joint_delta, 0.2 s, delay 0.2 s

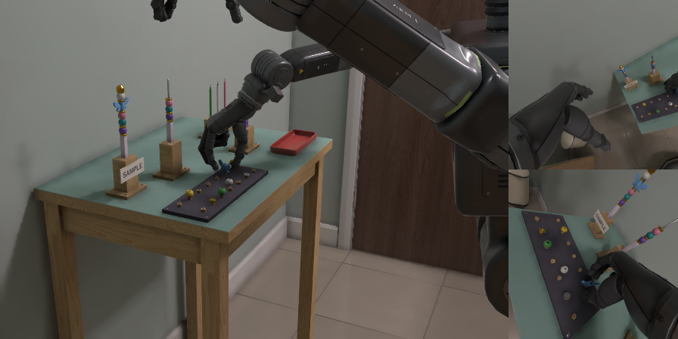R joints 87 56 -88 104 -113 51 -154, 547 -212 28, 0 0 -100, 88 47 0, 31, tips 15 24 125, 24 69 125, 6 70 125, -10 40 66, -22 39 60. L joints 131 24 -82 90 87 -96 66, 502 53 377, 0 0 -100, -100 0 0, 96, tips 15 12 123, 21 -106 124, 4 -106 125, -13 -107 122, -28 -104 102. Torso joints 205. Camera 155 1012 507, 24 -90 -36, -96 -26 1

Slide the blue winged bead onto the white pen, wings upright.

R492498498497492492502501t500500500i500500500m500500500r500500500l500500500
